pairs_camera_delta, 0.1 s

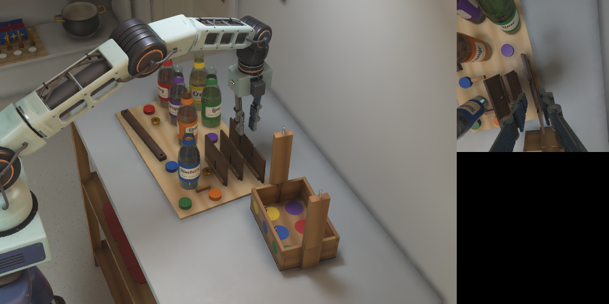R 47 -72 1811, -4 74 68, 88 -29 37, 26. Base. Camera 1309, 3 -73 -68

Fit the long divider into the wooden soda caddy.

position x=+0 y=+0 z=+0 rotation rx=+0.1 ry=+0.0 rz=+0.0 | base forward=+0 left=+0 turn_left=+0.0
